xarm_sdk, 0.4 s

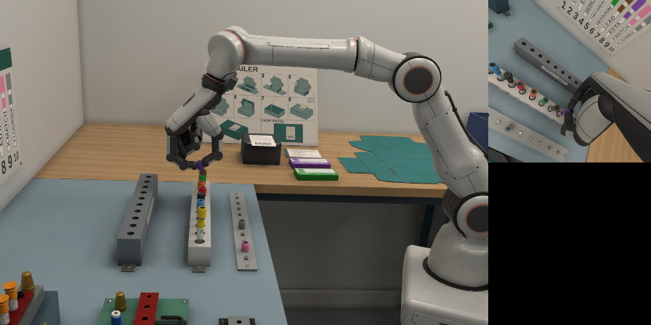R 697 178 112, -24 -11 -96, 89 37 -27, 2, tips 24 49 154, 26 81 156, 10 64 89, -15 61 79, -31 59 73. Camera 268 1184 514, 29 -90 -33, -95 -32 6
arm.set_servo_cartesian([696.8, 177.9, 111.7, -164.5, 0.3, 113.0])
arm.set_gripper_position(14)
arm.move_thumb(24.4, 49.0, 154.2)
arm.move_index(25.8, 80.5, 156.0)
arm.move_middle(9.5, 64.4, 89.2)
arm.move_ring(-14.6, 60.9, 79.4)
arm.move_little(-30.9, 59.0, 72.5)

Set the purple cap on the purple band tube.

arm.set_servo_cartesian([698.5, 178.2, 109.8, -163.4, 0.0, 113.0])
arm.set_gripper_position(3)
arm.move_thumb(25.4, 55.8, 151.6)
arm.move_index(26.9, 74.9, 153.6)
arm.move_middle(9.5, 64.5, 89.2)
arm.move_ring(-15.0, 61.5, 78.9)
arm.move_little(-30.2, 58.9, 72.6)
